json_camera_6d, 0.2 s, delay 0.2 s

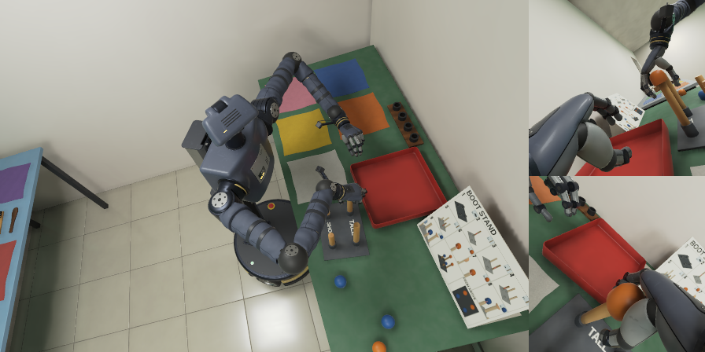R 355 93 1433, 21 50 84, 92 -38 0, 62, tips 15 8 124, 24 85 125, 7 86 125, -10 40 66, -22 40 59. L 402 -102 1547, 34 93 11, -16 -6 99, 44, tips 15 -17 124, 23 -76 125, 6 -77 125, -10 -40 66, -22 -39 59. Base. Camera 1489, -21 -50 -84
{"right": {"position": [0.355, 0.093, 1.433], "rotation": [-0.318, -0.779, 0.541, 0.925, -0.380, -0.004], "gripper": 0.062, "thumb": [0.015, 0.008, 0.124], "index": [0.024, 0.085, 0.125], "middle": [0.007, 0.086, 0.125], "ring": [-0.010, 0.040, 0.066], "little": [-0.022, 0.040, 0.059]}, "left": {"position": [0.402, -0.102, 1.547], "rotation": [-0.927, 0.354, -0.126, -0.156, -0.059, 0.986], "gripper": 0.044, "thumb": [0.015, -0.017, 0.124], "index": [0.023, -0.076, 0.125], "middle": [0.006, -0.077, 0.125], "ring": [-0.010, -0.040, 0.066], "little": [-0.022, -0.039, 0.059]}, "base": [0.000, 0.000, 0.000]}

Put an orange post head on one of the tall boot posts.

{"right": {"position": [0.357, 0.098, 1.442], "rotation": [-0.318, -0.779, 0.541, 0.925, -0.381, -0.004], "gripper": 0.063, "thumb": [0.014, 0.008, 0.124], "index": [0.024, 0.085, 0.125], "middle": [0.007, 0.086, 0.125], "ring": [-0.010, 0.040, 0.066], "little": [-0.021, 0.040, 0.058]}, "left": {"position": [0.402, -0.102, 1.547], "rotation": [-0.927, 0.354, -0.126, -0.156, -0.059, 0.986], "gripper": 0.044, "thumb": [0.015, -0.017, 0.124], "index": [0.023, -0.076, 0.125], "middle": [0.006, -0.077, 0.125], "ring": [-0.010, -0.040, 0.066], "little": [-0.021, -0.039, 0.059]}, "base": [0.000, 0.000, 0.000]}
